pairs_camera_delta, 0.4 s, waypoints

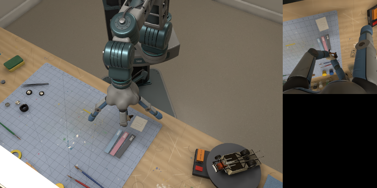R -57 83 902, 1 73 69, 2 69 -73, 14, tips 0 -16 157, 117 0 145, 0 17 158, -111 0 148. Camera 1758, 0 -57 -82

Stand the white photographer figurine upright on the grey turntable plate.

position x=+113 y=+13 z=-9 rotation rx=-0.3 ry=+5.1 rz=+6.4 grip=-14 thumb thumb_x=+0 thumb_y=+2 thumb_z=-1 index index_x=+1 index_y=+0 index_z=+0 middle middle_x=+0 middle_y=-5 middle_z=-2 ring ring_x=-1 ring_y=+0 ring_z=-1
